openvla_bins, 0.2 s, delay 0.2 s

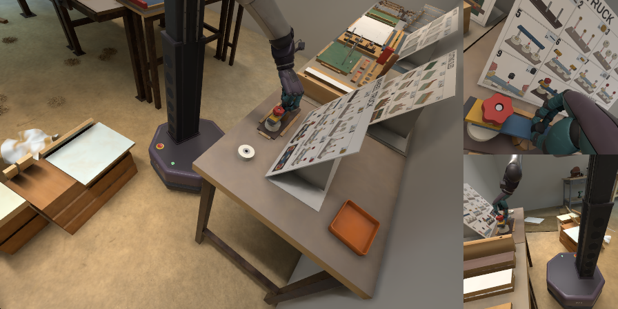R 208 -190 853, -17 60 78, 62 68 -39, 10, tips 16 36 124, 25 60 126, 6 61 123, -10 40 60, -21 40 54. Base. Camera 1412, 17 -60 -78

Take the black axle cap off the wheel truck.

129 128 127 128 128 128 0 129 127 128 128 128 128 127 127 128 128 128 127 128 128 127 128 128 128
